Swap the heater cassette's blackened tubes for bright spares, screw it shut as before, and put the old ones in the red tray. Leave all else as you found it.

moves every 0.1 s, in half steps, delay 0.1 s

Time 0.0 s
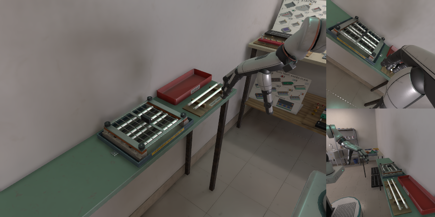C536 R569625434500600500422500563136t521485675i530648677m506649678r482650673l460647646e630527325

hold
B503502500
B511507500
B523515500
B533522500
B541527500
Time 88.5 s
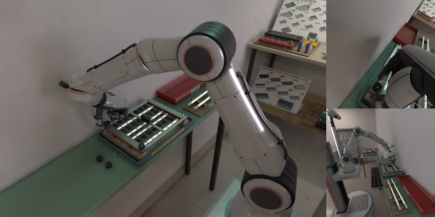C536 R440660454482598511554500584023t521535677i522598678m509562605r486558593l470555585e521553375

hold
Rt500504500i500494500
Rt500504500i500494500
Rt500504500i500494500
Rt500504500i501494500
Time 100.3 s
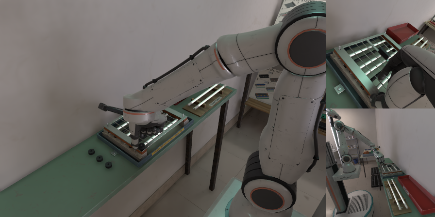C536 R474660427481598505528500596024t522534677i522598678m509562606r486557594l470555585e560540356

R547498488
R547500488t493505499
R534500490t492509498
R495500481t495509498
R457500475t499503499
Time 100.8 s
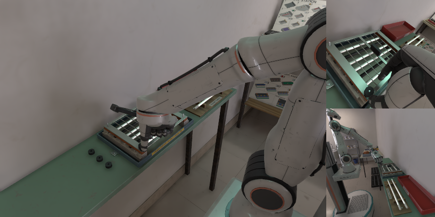C536 R483659424480598506529500596025t520534677i522598678m509562606r486557594l470555585e569540351

R449502507t502499501
R463502543t502498501
R492500537
R519496511
R539496493
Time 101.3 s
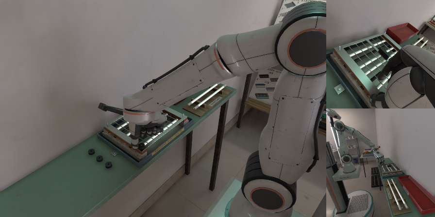C536 R474660427481598505528500596024t522534677i522598678m509562606r486557594l470555585e560540356

R548498489t497502499
R547500488t494505499
R535500488t493509498
R495500481t495509498
R456500476t499503499
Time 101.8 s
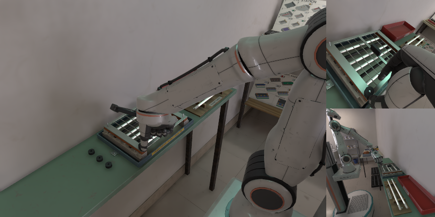C536 R483659424480598506529500596025t521533677i522598678m509562606r486557594l470555585e569540351

R449500507t501500501
R464500542t502498501
R495500536
R519498511
R539498493
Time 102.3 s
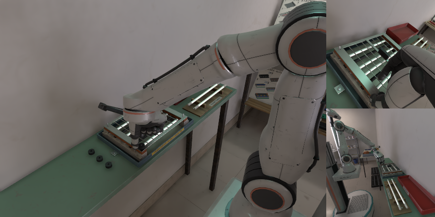C536 R474660427481598505528500596024t522534677i522598678m509562606r486557594l470555585e560540355

R547498488
R547500488t494505499
R537502489t493508498
R495502481t495509498
R459498471t499503500
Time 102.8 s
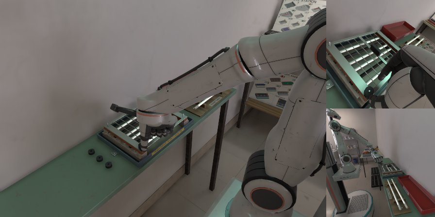C536 R483659424480598506529500596025t521534677i522598678m509562606r486557594l470555585e569540351

R464500479t501499501
R488500493
R500500500
hold
R499500506
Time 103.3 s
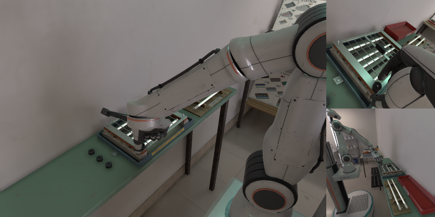C536 R477659420480598506528500596023t521535677i522598678m509562606r486557594l470555585e565540353

R487500530
R477500551
R492500537
R517498510
R539496493
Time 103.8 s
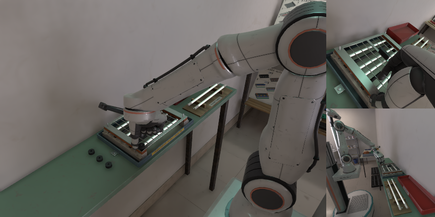C536 R474660427480598505528501596024t521534677i522598678m509562606r486557594l470555585e560540355

R547498488t497502499
R547500488t493505498
R535500488t492510498
R496500479t495511498
R457500475t499504500
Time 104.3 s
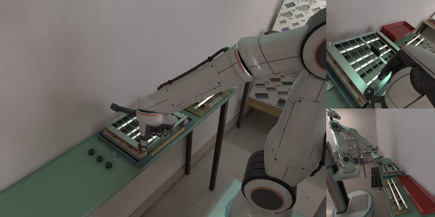C536 R483659425480598506529500596026t521533676i522598678m509562606r486557594l470555585e569540351

R448502506t502499501
R461502542
R492500537t502498500
R520498509
R538496490
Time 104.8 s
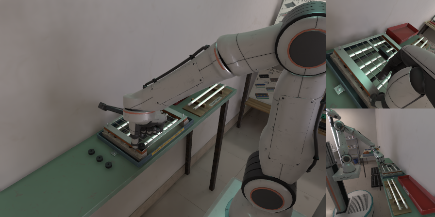C536 R474660427481598505528500596024t522535677i522598678m509562606r486557594l470555585e560540356

R547498488
R547498488t493504499
R537502489t491508499
R496502479t493509499
R457500475t498504500
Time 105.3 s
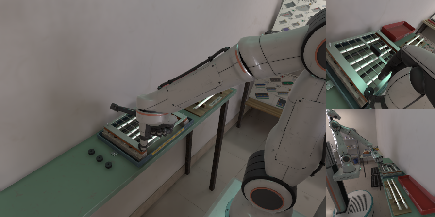C536 R483659424480598506529500596026t521533677i522598678m509562606r486557594l470555585e569540351

R448500506t502500500
R461502542t503498500
R492500537
R521498512
R539496493
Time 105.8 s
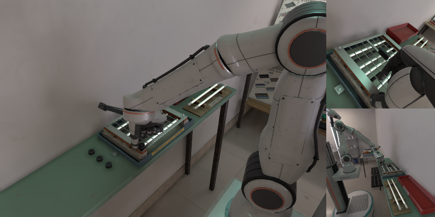C536 R474660427481598505528500596024t522534677i522598678m509562606r486557594l470555585e560540355

R547498488
R547498488t493505500
R535500488t492509499
R495502481t494510499
R456500476t499503499
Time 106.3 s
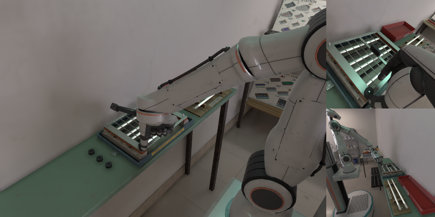C536 R483659424480598506529500596025t521533677i522598678m509562606r486557594l470555585e569540351

R448500506t502499500
R464502542
R492500537
R520498509
R539496493
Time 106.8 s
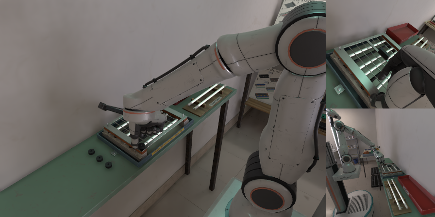C536 R474659427481598505528500596024t522535677i522598678m509562606r486557594l470555585e560540355

R547498488
R547500488t493504499
R537502489t491508499
R497502482t494509499
R456500476t499503500
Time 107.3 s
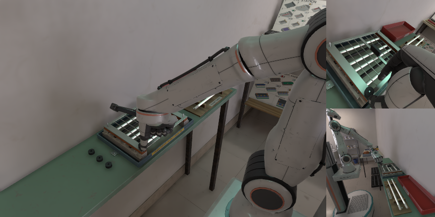C536 R483659424480598506529500596026t521533677i522598678m509562606r486557594l470555585e569540351

R448500506t502500500
R464500542t503498500
R493500535
R519498511
R539496493
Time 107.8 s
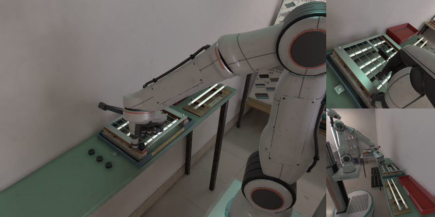C536 R474659427481598505528500596024t522535677i522598678m509562606r486557594l470555585e560540355

R548498489t496501500
R547500488t493504499
R535502488t491508499
R495502481t494509499
R456500476t499503500
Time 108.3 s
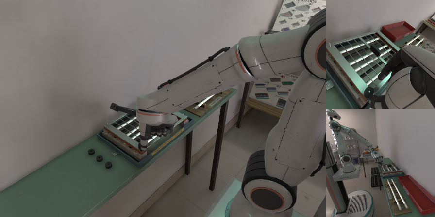C536 R483659424480598506529500596025t521533677i522598678m509562606r486557594l470555585e569540351

R448500506t502500500
R464500542t503498500
R495500536
R522498510
R539496493
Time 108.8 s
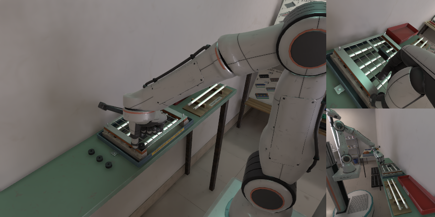C536 R474659427481598505528500596024t522534677i522598678m509562606r486557594l470555585e560540355

R547498488
R547500488t493505499
R534502490t492508499
R495502481t494509499
R459500471t499503500
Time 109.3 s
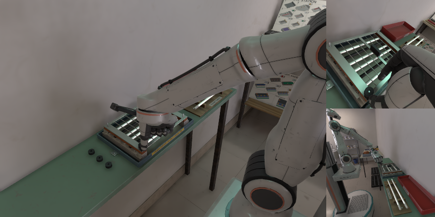C536 R483659424480598506529500596025t521534677i522598678m509562606r486557594l470555585e569540351

R462500478t502499500
R486500492
hold
hold
R487500530
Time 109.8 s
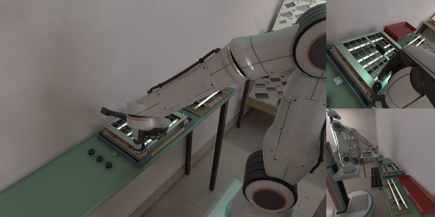C536 R477659420480598506528500596023t521535677i522598678m509562606r486557594l470555585e565540353

R478500554
R493502540
R518498508
R538496490
R547498488
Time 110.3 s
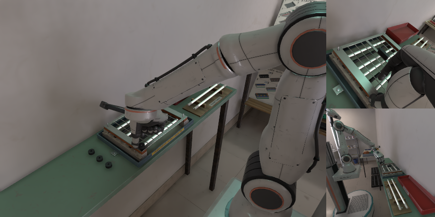C536 R476659427480598505528501596025t525533677i522598678m509562606r486557594l470555585e562540355

R547500488t493504499
R535502488t491508499
R494504478t493509499
R457500475t499504500
R449500507t502500500
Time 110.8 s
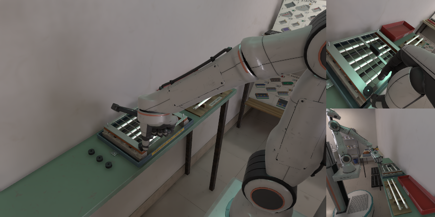C536 R482659423479598506528500596023t519536677i522598678m509562606r486557594l470555585e569540351

R463502543t503498500
R490500536
R520498509
R539496493
R547498488
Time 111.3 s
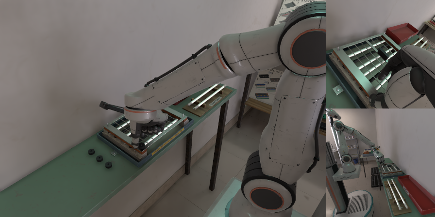C536 R476659427480598505528500596025t525533677i522598678m509562606r486557594l470555585e562540355

R548500486t493505499
R536502486t491509499
R495502481t493510499
R456500476t498503500
R448500506t502499500
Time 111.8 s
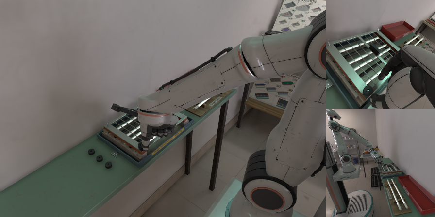C536 R482659423479598506528500596022t519536677i522598678m509562606r486557594l470555585e569540351

R462500541
R492500537t502498500
R519498511
R539496493
R547498488
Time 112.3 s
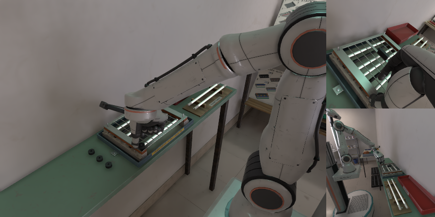C536 R475659427480598505528500596025t524533677i522598678m509562606r486557594l470555585e562540355

R547500488t493505499
R537502489t492508499
R496502479t494509499
R457500475t499503500
R448500509t502500500
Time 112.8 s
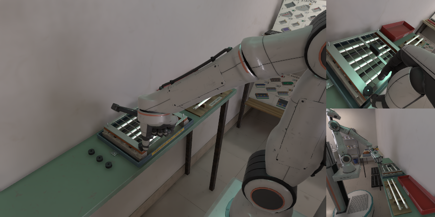C536 R482659423479598506528500596023t519536677i522598678m509562606r486557594l470555585e569540351

R463502543t503498500
R493500535t502498500
R520498509
R539496493
R547498488
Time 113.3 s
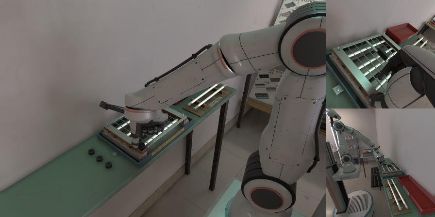C536 R476659427480598505528500596026t525533677i522598678m509562606r486557594l470555585e562540355

R546500490t493505499
R534502490t492509499
R495502481t494510499
R457498475t499504500
R448498506t502499500
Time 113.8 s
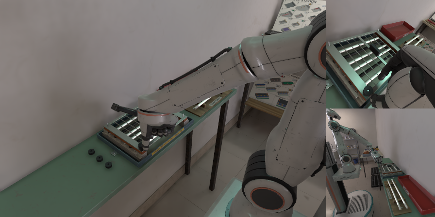C536 R482659423480598506528500596023t519536677i522598678m509562606r486557594l470555585e569540351

R462502541
R492502537
R521498512
R539496493
R547498488
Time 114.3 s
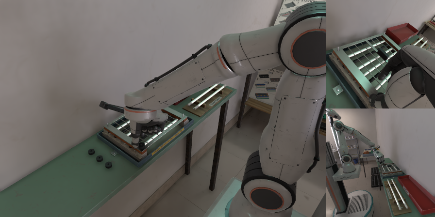C536 R476659427480598505528500596025t525533677i522598678m509562606r486557594l470555585e562540355

R547500488t493504499
R534502490t493509499
R493502480t496508499
R456498476t500502500
R448500506t502499500
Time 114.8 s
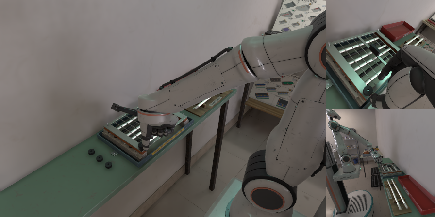C536 R482658423479598506528500596022t519536677i522598678m509562606r486557594l470555585e569540351

R464502542
R492500537
R521496512
R539496493
R547500488
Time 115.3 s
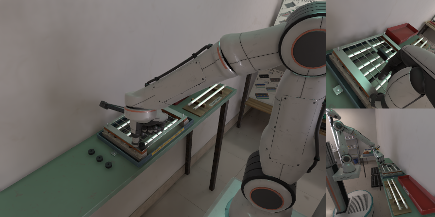C536 R476658427480598505528500596025t524533677i522598678m509562606r486557594l470555585e562540355

R547502488t494505499
R532502489t494509499
R493500480t495509499
R459498471t500502500
R464500479t501499500
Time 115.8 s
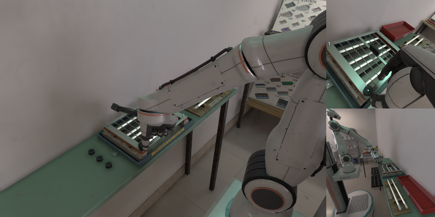C536 R482658423480598506528500596023t520536677i522598678m509562606r486557594l470555585e569540351

R486502492t502498500
hold
hold
R487500530
R476502553
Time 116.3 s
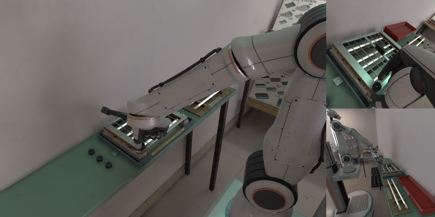C536 R477658420480598506528500596024t521535677i522598678m509562606r486557594l470555585e566540353

R490502541
R518498508
R538496490
R547498488
R547502488500500500500t493504499
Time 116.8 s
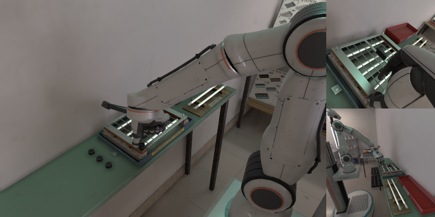C536 R477658427480598506528500596027t527531677i522598678m509562606r486557594l470555585e564540354

R536506486498502499500t490506499
R497508477499516497500t490506499
R461504472501530498500t497503500
R461504479501536498500t502499501
R486508492499534497500
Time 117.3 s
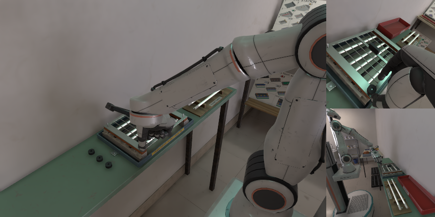C536 R480659422480598508540501592022t518537676i522598678m509562606r486557594l470555585e564540354

R500504500498520499500
Rt501499500
hold
R501500498500500500500t501505500i500496500
Rt500507500i500494500
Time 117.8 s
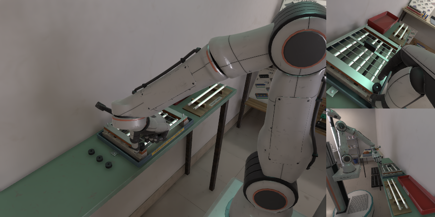C536 R478660421482598511554500584024t521535677i522598678m509562606r486557594l470555585e556540356

hold
R502498501t500506500i500494500
Rt500505500i500494500
Rt500505500i500494500
Rt500500499i500493499
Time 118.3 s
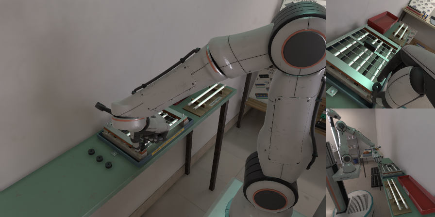C536 R478660421482598511554500584012t521543677i522590679m509562605r486557594l470555585e556540356

Ri501494500
Rt500506499i500496499
Rt501514497i501491497m500500497r500500497l500501497
Rt502521495i503485494m500499495r500500496l501500496
Rt502522494i503482494r500500496l501501496
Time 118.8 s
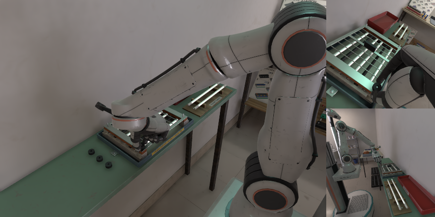C536 R478660421482598511554500584009t521544677i522585678m509562605r486557594l470556584e556540356

Rm500500495r500500496l501501496
R502496501m500500495r500500496l501501496
R501494503500498500500r500500496
R501494503500488500500i503482494m500500496r500501496l500501497
R501494503500478500500m500500496r500501496l500500497
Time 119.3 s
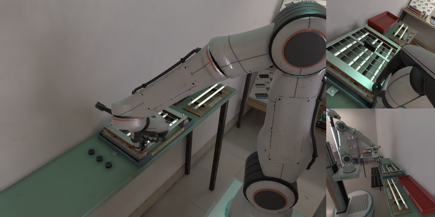C536 R478659421482598511553500585007t521545677i522585678m509562597r486557587l471557578e557540356

R502492504501470503500
R503494502501466503500m500500496r499501496l500501497
R503496502500464500500
R501496503500468500500t503520494m500501497r499501498
R502492501502482501500m500501497r500502498l500501499
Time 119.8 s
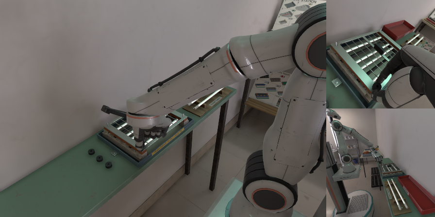C536 R478658421480598505528500596007t521545677i522585678m509562592r486558581l469558573e566540353

R502490501
R502494501500500500500
hold
hold
R500488500
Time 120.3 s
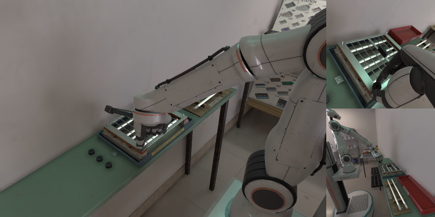C536 R478657421480598504520500598007t522545677i522585678m509563589r486560580l469559572e569540351

R499478497
R491468488500502500500
R477466475500504500500
R459478455500504500500
R446496438498506499500
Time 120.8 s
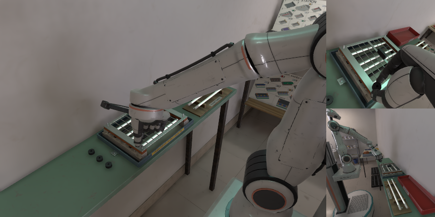C536 R475651419479598505521500598007t522546677i522585678m509563589r486560580l469559572e571540351

R440514432498510499500
R444528437498510499500
R460546453
R478556471
R492548486
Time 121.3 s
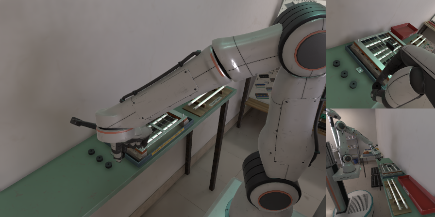C536 R462656403481598507529499596007t522546677i522585678m509563589r486560580l469559572e556540355

R498530496499500502500
R502514501
Rt500520494m500501500r499501499
hold
hold
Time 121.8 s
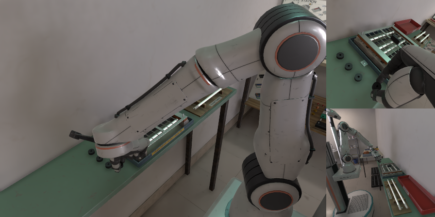C536 R460663401480598506529500596007t522546677i522585678m509563589r486560579l469559572e551541356

R495508501
R486518504
R485528505
R488536505
R494534503
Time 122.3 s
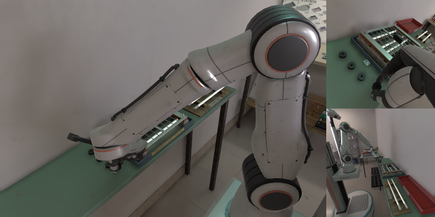C536 R458667402480598506528500596007t522546677i522585678m509564589r485561579l469559572e546542356

R499526502t501515496i502486496
R503512499499500502500t500505499i501495499
Rt500499500i500501500
R503498502t500499500
Rt500498500i500501500
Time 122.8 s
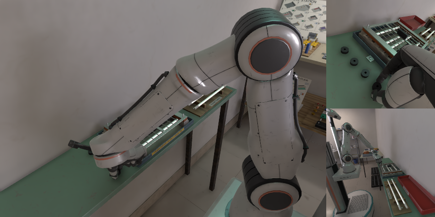C536 R457673402480598506528500596009t522545677i522587679m509564589r485561579l469559572e541543357

Rt500498500i500502500
Rt500495499i499506499m500499502r500499502l500499502
Rt500495499i499506499m500501506r501496504l500500504
Rt500497500m500499506r500497509l500498504
Rm499499511r500499506l501497508
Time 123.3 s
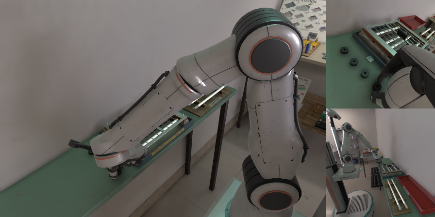C536 R457673402480598505528501596017t521540676i522592678m509563591r486559581l468559574e542543357

Rt500501500r500500504l501498505
Ri500499500m499501506r500500503l501500504
Rm500500503r500500503l501500502
Rm500500503r500500503l501500502
Rr500500503l500500502
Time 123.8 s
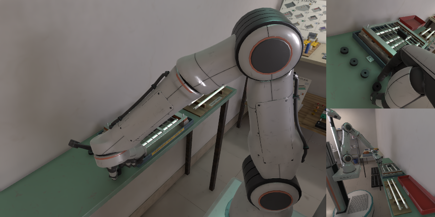C536 R457673402480598505528501596018t522539677i522595678m509563602r486557589l469557581e542543357

Rm500500503r500500503l500500502
R502486501r500500503
R500470500l501499501
R500450500
R502436501
